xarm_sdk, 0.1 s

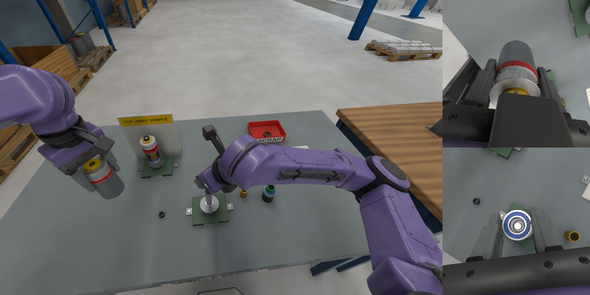R 410 -2 191, 46 35 -82, 61 -79 0, 40. L 407 242 247, 0 0 -100, 79 -61 0, 55. Base. Head -7 46. Camera 131 -9 594, 69 -8 -72, -12 -99 0
right.set_servo_cartesian([410.5, -2.1, 191.3, 179.7, -35.2, 37.7])
right.set_gripper_position(360)
left.set_servo_cartesian([407.4, 242.4, 246.6, -180.0, 0.1, 52.4])
left.set_gripper_position(499)
base.move(0.0, 0.0, 0.0)
head.move(-6.9, 45.9)

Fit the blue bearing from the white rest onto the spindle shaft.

right.set_servo_cartesian([409.6, -2.9, 165.2, 179.7, -35.2, 38.2])
right.set_gripper_position(269)
left.set_servo_cartesian([406.8, 242.0, 249.1, -180.0, 0.0, 52.3])
left.set_gripper_position(408)
